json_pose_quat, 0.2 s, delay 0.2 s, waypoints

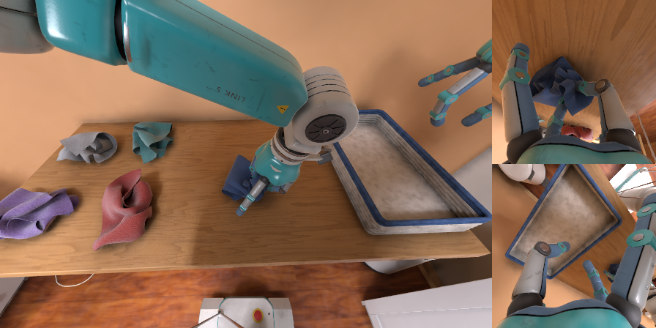R 392 -335 197, 1 1 -100, -1 100 1, 33, tips 0 -17 123, 98 0 107, 0 30 123, -98 0 107. L 380 -34 40, 17 25 -95, -54 -79 -30, 3, tips 0 11 121, 80 0 120, 0 -6 123, -80 0 119. Base. Head 0 48. Camera 155 0 354, 67 0 -74, 0 -100 0
{"right": {"position": [0.392, -0.335, 0.197], "rotation": [0.003, -0.003, 1.000, 0.003], "gripper": 0.033, "thumb": [0.000, -0.017, 0.123], "index": [0.098, 0.000, 0.107], "middle": [0.000, 0.030, 0.123], "ring": [-0.098, 0.000, 0.107]}, "left": {"position": [0.380, -0.034, 0.040], "rotation": [0.144, -0.944, 0.293, -0.046], "gripper": 0.003, "thumb": [0.000, 0.011, 0.121], "index": [0.080, 0.000, 0.120], "middle": [0.000, -0.006, 0.123], "ring": [-0.080, 0.000, 0.119]}, "base": [0.000, 0.000, 0.000], "head": [0.001, 0.838]}

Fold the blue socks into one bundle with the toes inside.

{"right": {"rotation": [0.003, -0.008, 1.000, 0.003], "index": [0.098, 0.000, 0.106], "ring": [-0.098, 0.000, 0.106]}, "left": {"position": [0.381, -0.034, 0.040], "rotation": [0.146, -0.944, 0.293, -0.049], "gripper": 0.036, "thumb": [0.000, 0.033, 0.123], "index": [0.099, 0.000, 0.106], "middle": [0.000, -0.015, 0.124], "ring": [-0.098, 0.000, 0.106]}, "base": [0.001, 0.000, 0.000], "head": [0.002, 0.838]}
